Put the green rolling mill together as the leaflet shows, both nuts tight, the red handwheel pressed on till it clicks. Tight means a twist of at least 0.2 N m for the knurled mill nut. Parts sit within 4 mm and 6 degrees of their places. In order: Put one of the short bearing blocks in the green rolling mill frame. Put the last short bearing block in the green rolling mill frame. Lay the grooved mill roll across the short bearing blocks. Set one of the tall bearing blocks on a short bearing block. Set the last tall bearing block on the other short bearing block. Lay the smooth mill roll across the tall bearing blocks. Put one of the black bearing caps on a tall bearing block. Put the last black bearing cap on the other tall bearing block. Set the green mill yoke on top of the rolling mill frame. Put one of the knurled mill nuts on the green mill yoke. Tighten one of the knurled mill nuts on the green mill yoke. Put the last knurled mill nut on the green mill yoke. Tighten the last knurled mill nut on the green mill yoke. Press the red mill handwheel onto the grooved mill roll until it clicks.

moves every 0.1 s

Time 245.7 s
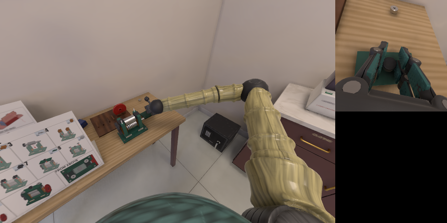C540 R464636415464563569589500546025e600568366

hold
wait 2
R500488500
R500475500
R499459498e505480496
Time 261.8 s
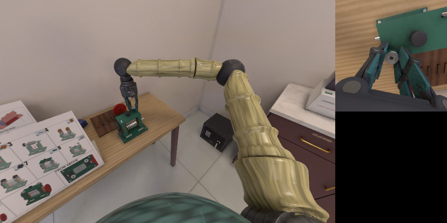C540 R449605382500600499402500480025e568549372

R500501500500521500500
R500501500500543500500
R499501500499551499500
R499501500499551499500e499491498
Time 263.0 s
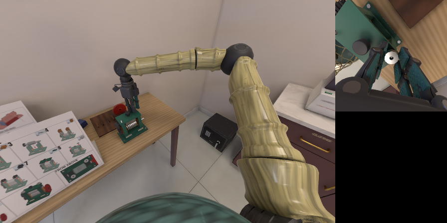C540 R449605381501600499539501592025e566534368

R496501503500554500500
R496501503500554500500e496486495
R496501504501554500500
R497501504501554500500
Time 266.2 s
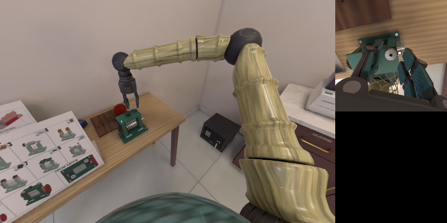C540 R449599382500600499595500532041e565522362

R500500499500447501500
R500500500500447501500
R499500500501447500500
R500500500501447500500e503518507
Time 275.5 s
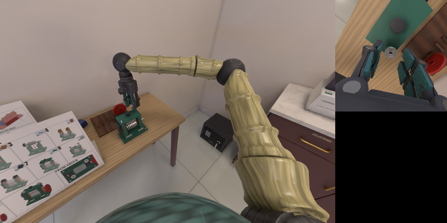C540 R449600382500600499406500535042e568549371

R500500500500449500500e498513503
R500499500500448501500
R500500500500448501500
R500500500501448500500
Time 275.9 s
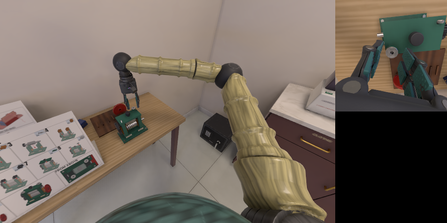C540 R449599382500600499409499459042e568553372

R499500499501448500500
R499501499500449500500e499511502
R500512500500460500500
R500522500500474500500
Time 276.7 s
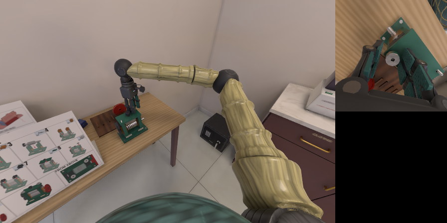C540 R449606382501600499468499405042e567560374

R500499500500500500472
hold
hold
hold
hold
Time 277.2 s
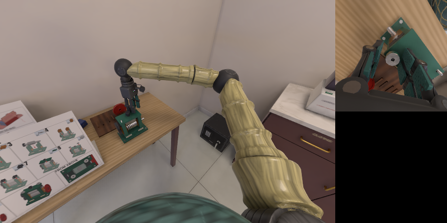C540 R449606382500600499468499405038e568560374

hold
hold
hold
R500500503500503500500
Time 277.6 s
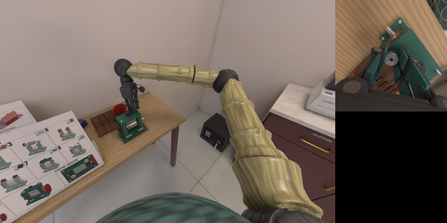C540 R449606381501600499468499405023e567560374

R500500503500520500500
R500500503500540500500e502496499
R500500503500550500500
R500500503500553499500e500493499
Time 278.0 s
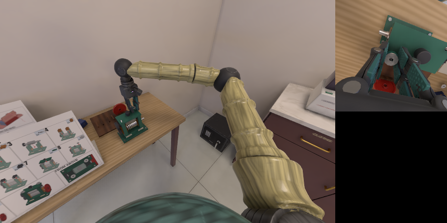C540 R449605381500600499421499438022e568558374

R500500503500553499500
R500500503500553499500
R500500503500553499500e499493499
R500500503500553499500
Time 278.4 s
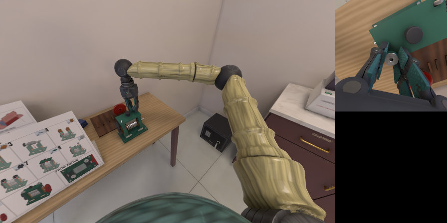C540 R449606381500600499401500512022e568555373

R499500503500553499500
R499500503500553499500
R499500503500553499500e499490498
R499500503499553499500
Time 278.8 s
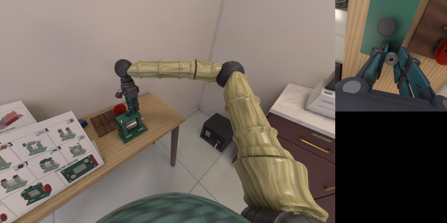C540 R449606381499600499438500578022e568551372

R499500502499553499500
R499500502499553499500
R499500502499553499500e497488497
R499500503499553499500
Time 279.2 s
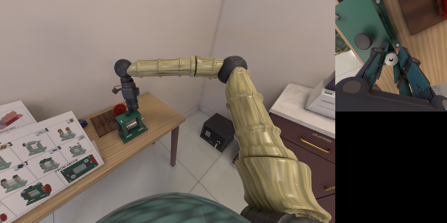C540 R449606381500600499511501599022e568545371

R499500503499553499500e499489497
R499500503500553499500
R499500503500553499500e498488497
R499500503500553499500
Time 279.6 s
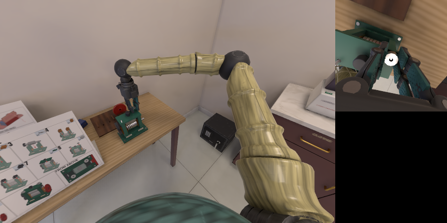C540 R449606381500600499578501562022e568540369

R499500503500553499500
R499500503500553499500
R499500503500553499500e497486495
R499500503500553499500
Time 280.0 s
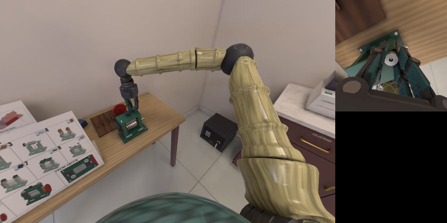C540 R449606381500600499599500489022e567534367

R499500502500553499500
R499500502500553499500
R499500502500553499500e494484494
R499500502499553499500
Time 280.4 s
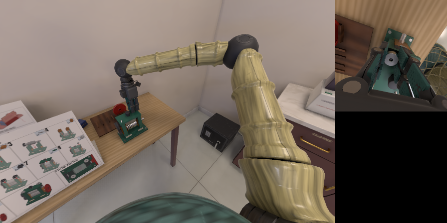C540 R449606381499600499563500422022e566527365

R499500502499553499500
R499501502499542499500
R499500502500521499500
hold
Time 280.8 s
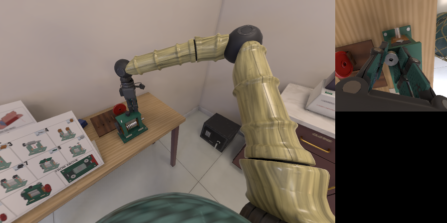C540 R449606381500600499520499402022e564520362

hold
R499500502500500499512
hold
hold
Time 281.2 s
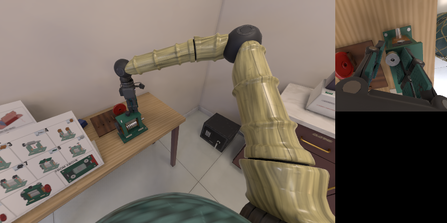C540 R449606382501600499520499402035e563520361

hold
R500498500500499500500
R499488500500492501500
R500478500500482501507e505501500
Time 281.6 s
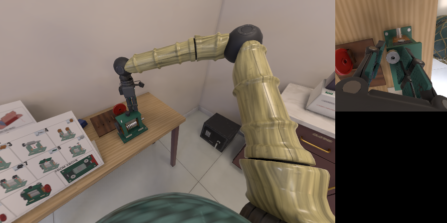C540 R449602382500600499528499404035e564520361

R500482499500467500500e506508504
R500494500500455500500e504515507
R500502501500450500500e504519508
R500501500500448500500
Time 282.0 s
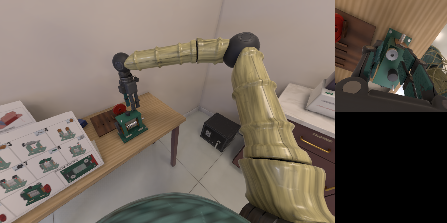C540 R449599382500600499582499442042e566525364

R500500499500448501500
R499500499500448501500
R500501500501448501500e503518507
R500500500501448501500
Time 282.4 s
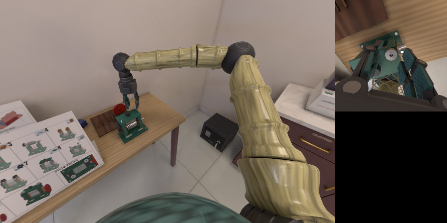C540 R449600382500600499599500517042e567532367

R500500499500448500500
R500500499500449500500e501515505
R499500500500449501500
R500500500501448501500
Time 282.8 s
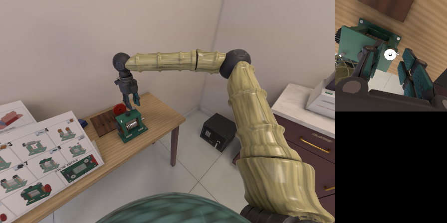C540 R449600382500600499559501581042e568539369

R500500500501448500500e499516505
R500500499500448500500
R500501500500448500500
R500500500500448501500
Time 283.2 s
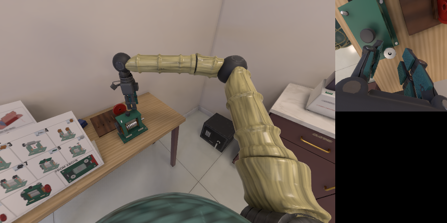C540 R449600382500600499485501599042e568545370

R499500499500448501500
R499500500501448500500e499512503
R500500500501448500500
R500500500500449500500
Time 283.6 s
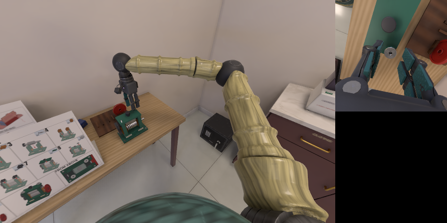C540 R449599382500600499419501559042e568550372

R500500500500448501500e499513503
R500500500500448501500
R500500500500448500500
R500499499501448500500
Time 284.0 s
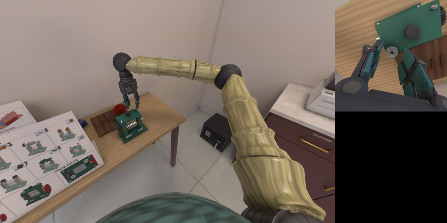C540 R449599382500600499401500485042e567554373

R499500499501449501500e499511502
R500501500500449501500
R500501500500448500500
R500502499501450500500e497510502
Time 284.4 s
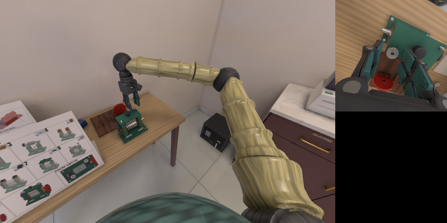C540 R449600382500600499440499420042e567558373

R499512499500461500500
R500522501500475500500
R500517501500488500500
hold
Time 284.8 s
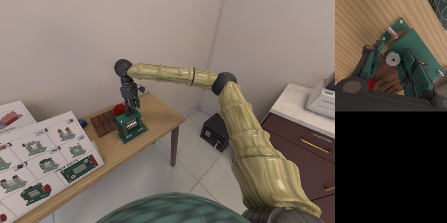C540 R449606382500600499468499405042e567564374

hold
R500500500500500500472
hold
hold
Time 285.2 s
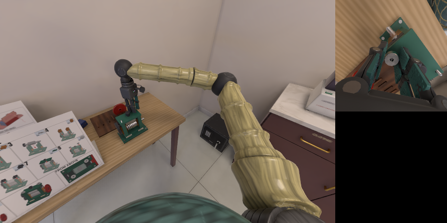C540 R449606381500600499469499405023e567564374

hold
R500500503500504500500
R500500503500522500500
R500500503500542500500e501494499
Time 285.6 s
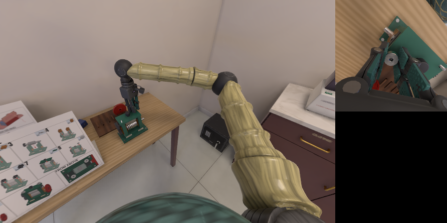C540 R449606381500600499449499414023e567563374

R500500503500551499500
R500500503500553499500e500493499
R500501503500553499500
R500501503500553499500e500493499
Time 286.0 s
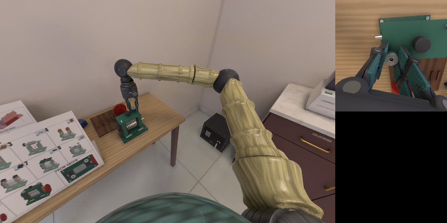C540 R449606381500600499403500474022e568560374

R500501503500554499500
R500501503500554499500
R500501503500553499500e500493499
R499501503500553499500
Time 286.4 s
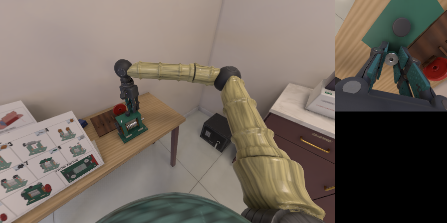C540 R449606381500600499413501550022e568557373

R499501503500554500500
R499501503500554499500e500491498
R499501503500553499500
R499501503500553500500
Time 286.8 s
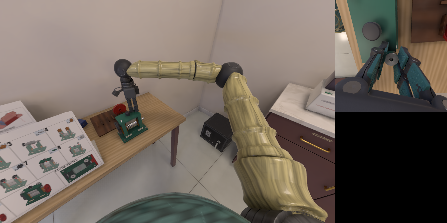C540 R449606381500600499474501597022e568552372

R499501503499553500500e500490498
R499501503499553499500
R499501502499554499500e499491498
R499501503500554500500
